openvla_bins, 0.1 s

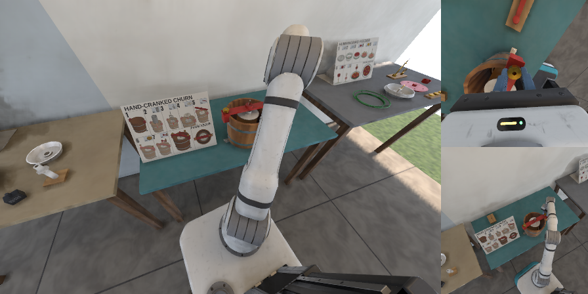R 263 -255 759, 0 64 77, 74 52 -43, 28. Base. Camera 1413, 0 -64 -77

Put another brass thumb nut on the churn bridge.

128 129 129 128 128 128 0 128 128 128
